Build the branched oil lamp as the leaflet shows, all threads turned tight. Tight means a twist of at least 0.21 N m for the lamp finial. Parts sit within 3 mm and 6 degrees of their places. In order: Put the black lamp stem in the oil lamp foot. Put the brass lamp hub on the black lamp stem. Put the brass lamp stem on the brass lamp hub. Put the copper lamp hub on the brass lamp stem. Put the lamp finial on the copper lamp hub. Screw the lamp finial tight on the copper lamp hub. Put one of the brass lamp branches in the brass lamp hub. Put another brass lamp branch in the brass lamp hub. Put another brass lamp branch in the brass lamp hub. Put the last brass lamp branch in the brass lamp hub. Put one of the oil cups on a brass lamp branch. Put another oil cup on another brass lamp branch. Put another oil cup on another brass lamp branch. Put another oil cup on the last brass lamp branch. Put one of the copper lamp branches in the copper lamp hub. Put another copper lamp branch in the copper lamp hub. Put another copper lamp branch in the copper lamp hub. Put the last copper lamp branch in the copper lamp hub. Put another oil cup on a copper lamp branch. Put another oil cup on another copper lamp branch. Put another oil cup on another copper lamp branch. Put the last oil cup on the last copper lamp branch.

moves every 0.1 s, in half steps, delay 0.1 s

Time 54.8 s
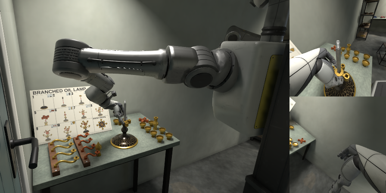C517 R610536543506600502445502583104t509490633i525612635m507613635r489613631e705502507 L476604478549586485480495402017t515473634i518427636m507452568r489453560e446515387

L489430504i500500499
L486406509t500503500i500497500m500501502r500501502
L487382521500502500500t499506500i499492500m500501506r500502505
L492374533m500502508r500503507
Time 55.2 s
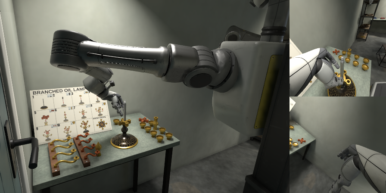C517 R609536543506600502445502583104t509490633i525612635m507613635r489613631e705502507 L473589480549586486480495402019t514474634i518426635m507452569r489454561e446509384

L503386548500502497500i499495500m500501508r500502507
L517410563m500500506r500501506
L544446584500502497500m500499504e498514570
L569482600500502500500
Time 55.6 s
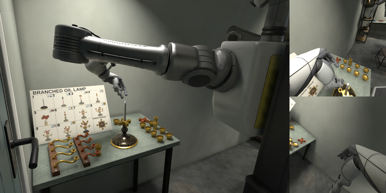C517 R610536543506600502445502583104t509490633i525612635m507613635r489613631e705502507 L474568491550585485479495402026t514479634i517420635m507453578r489456570e446504387

L589522602505502507500
L594554593508502512500m500500501
L597578577511502515500
L594594566511502515500
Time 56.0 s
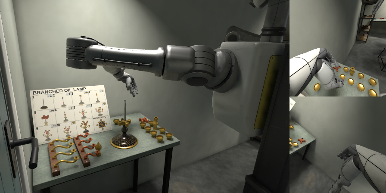C517 R610537543506600502445502583104t509490633i525612635m507613635r489613631e705502507 L493576513544589486477496403027t514479634i517420635m507453580r489456571e447514410

L590606552511502512500
L583614538509500511500
L571610525508500507500e525574551
L559598512e524570537
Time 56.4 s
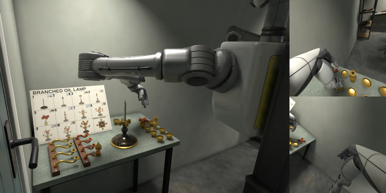C517 R610537543506600502445502583104t509490633i525612635m507613635r489613631e705502507 L508595522538592490476499403027t514479634i517420635m507453580r489456571e451524421

L538576502e518556521
L525552495e514544512
L512526495e508524507
L505510494502500501500
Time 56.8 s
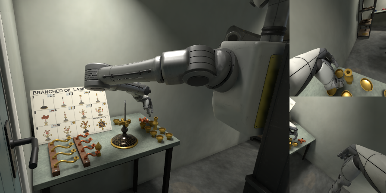C517 R610537543506600502445502583104t509490633i525612635m507613635r489613631e706501507 L515609523537592491476500403027t514479634i517420635m507453580r489456571e454535426

L501502496
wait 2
L501498498
hold
L500498500
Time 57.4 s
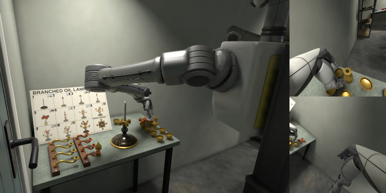C517 R610537543506600502445502583104t509490633i525612635m507613635r489613631e706502507 L515610523537593491476501403027t514479634i517420635m507453580r489456571e454536426

hold
hold
hold
L515514495t500497500i499502500
L529530491t501495500i500504500
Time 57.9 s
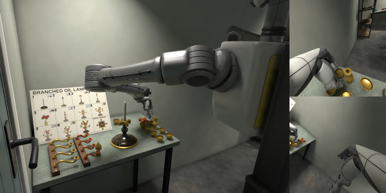C517 R610537543506600502445502583104t509490633i525612635m507613635r489613631e705502507 L515610523537593491476501403027t514479634i517420635m507453580r489456571e454536426

L535538488i500504500
L529532491t501496500i500504500
L522520493t501497500i500504500
L512510495t501497500i500504500
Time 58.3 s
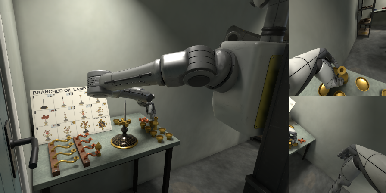C517 R610537543506600502445502583104t509490633i525612635m507613635r489613631e705502507 L521617521537593491476501403019t515474634i516424635m507453580r489456571e457544426

L505502497t501497500i500504500
Lt501497500i500504500
Lt501497500i500504500
Lt501497500i500504500
